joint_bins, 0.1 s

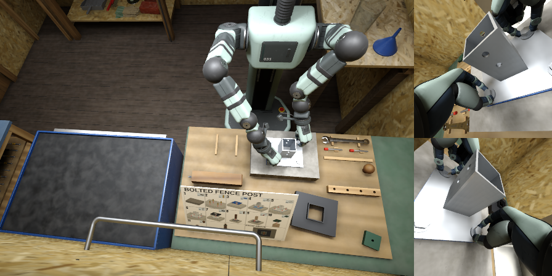R joints 117 10 38 88 9 -11 -58, 553 4 93, 0 0 -100, 54 84 0, 4, tips 11 27 104, 14 51 105, 5 36 60, -8 34 52. L joints 134 -3 35 124 50 13 46, 458 125 94, -1 0 -100, -91 -41 0, 4, tips 12 -27 104, 13 -51 104, 6 -36 57, -8 -34 51. Torso joints 708. Base. Camera 889 -161 1136, -38 -12 -92, -10 99 -9

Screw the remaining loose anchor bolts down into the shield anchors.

130 122 134 134 151 148 167 0 128 128 128 128 128 128 128 128 128 128 128 127 134 137 110 133 89 140 75 0 128 128 128 128 129 128 128 128 127 128 128 128 128 128 128 128
